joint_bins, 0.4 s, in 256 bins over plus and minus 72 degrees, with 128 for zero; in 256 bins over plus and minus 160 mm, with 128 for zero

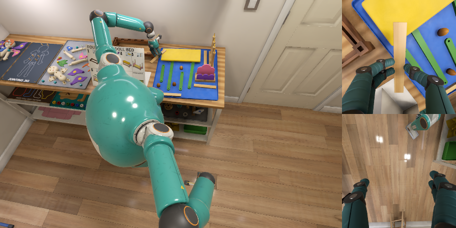R joints 64 133 -113 143 69 -36 -21, 112 -456 64, 1 1 -100, 64 77 1, 126, tips 0 -75 146, 12 74 147, -12 74 147. L joints 74 100 -84 105 -81 57 -59, 408 469 112, 12 -6 -99, 20 -98 8, 18, tips 0 18 144, 12 -17 146, -12 -16 147. Torso joints 474. Base. Camera -35 -505 1024, 23 45 -86, 84 -54 -5

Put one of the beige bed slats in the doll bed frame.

128 128 128 128 128 128 128 255 128 128 128 128 128 128 128 128 128 114 138 125 105 154 118 105 6 128 128 128 128 128 128 128 128 128 128 128 128 128
